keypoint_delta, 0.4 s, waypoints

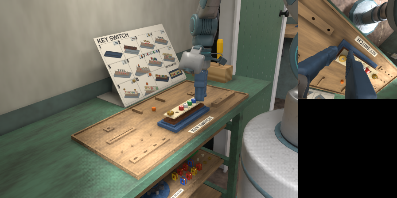R 159 375 851, -6 98 -17, -35 -18 -92, 29. Camera 442, -2 40 92, 100 6 0

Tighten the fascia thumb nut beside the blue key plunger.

R496498504498501500534500494
